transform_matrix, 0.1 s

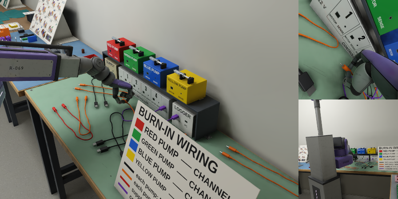R 597 293 823, 10 -30 -95, 94 33 0, 0, tips 17 40 104, 19 60 103, 7 32 70, -8 29 64, -17 31 57. Base. Camera 483 -861 1530, 16 84 -51, 98 -20 -1
matrix: -0.312 0.944 0.104 0.597 0.896 0.329 -0.297 0.293 -0.315 0.001 -0.949 0.823; gripper: 0.000; thumb: 0.017 0.040 0.104; index: 0.019 0.060 0.103; middle: 0.007 0.032 0.070; ring: -0.008 0.029 0.064; little: -0.017 0.031 0.057
base: 0.000 0.000 0.000

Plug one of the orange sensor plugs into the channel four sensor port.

matrix: -0.299 0.949 0.097 0.588 0.902 0.315 -0.296 0.315 -0.312 -0.001 -0.950 0.801; thumb: 0.019 0.048 0.099; index: 0.020 0.054 0.100; little: -0.016 0.031 0.057
